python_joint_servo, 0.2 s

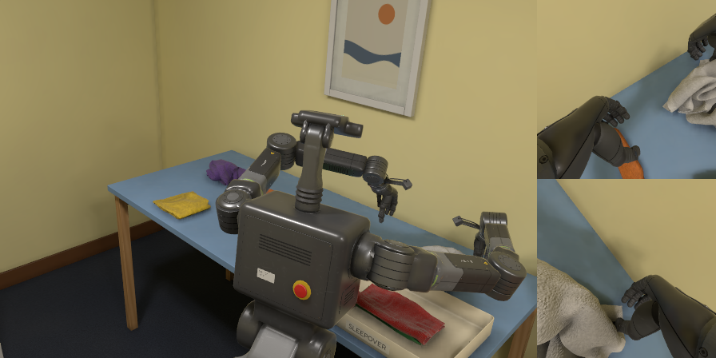R joints 77 43 -67 64 -113 55 -170, 683 -329 807, -1 0 -100, 99 16 0, 29, tips 15 25 125, 21 69 126, 4 69 126, -12 69 121, -28 72 109. L joints 111 13 -99 89 67 -74 78, 569 -32 932, 0 0 -100, -100 5 0, 52, tips 15 -13 124, 21 -80 125, 4 -80 125, -12 -81 122, -27 -82 109. Torso joints 208. Base. Camera -958 -515 1721, 78 49 -40, 54 -84 3
right.servo_j([1.352, 0.753, -1.174, 1.112, -1.964, 0.958, -2.969])
right.gripper.move(0.029)
right.move_thumb(0.015, 0.025, 0.125)
right.move_index(0.021, 0.069, 0.126)
right.move_middle(0.004, 0.069, 0.126)
right.move_ring(-0.012, 0.069, 0.121)
right.move_little(-0.028, 0.072, 0.109)
left.servo_j([1.936, 0.220, -1.732, 1.550, 1.169, -1.294, 1.370])
left.gripper.move(0.052)
left.move_thumb(0.015, -0.013, 0.124)
left.move_index(0.021, -0.080, 0.125)
left.move_middle(0.004, -0.080, 0.125)
left.move_ring(-0.012, -0.081, 0.122)
left.move_little(-0.027, -0.082, 0.109)
torso.move(0.208)
base.move(0.000, 0.000, 0.000)

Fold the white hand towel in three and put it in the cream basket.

right.servo_j([1.336, 0.773, -1.177, 1.150, -1.974, 0.951, -2.947])
right.move_little(-0.028, 0.071, 0.109)
left.move_index(0.021, -0.081, 0.125)
left.move_little(-0.027, -0.083, 0.109)
